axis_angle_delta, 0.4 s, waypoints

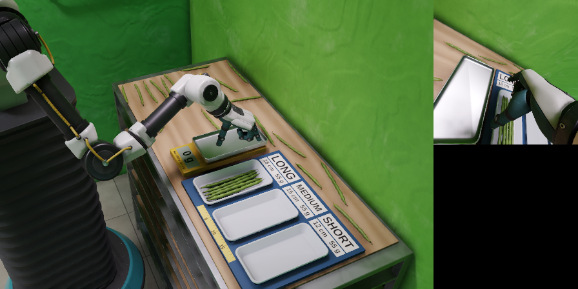R 491 -424 112, 0 0 -100, 91 -42 0, 72, tips 15 -12 123, 15 106 124, 6 44 74, -10 40 66, -22 39 60. Base. Camera -159 -1218 966, 44 62 -65, 81 -58 0

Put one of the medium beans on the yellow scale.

position: -0.1 -0.1 0.0; rotation: -0.46 -0.88 0.13 0.1; gripper: 7.2; thumb: 0.0 0.1 0.0; index: 0.0 0.0 0.0; middle: 0.0 -0.1 0.1; ring: 0.0 0.0 0.0; little: 0.0 0.0 0.0
base: -0.8 -3.2 12.1
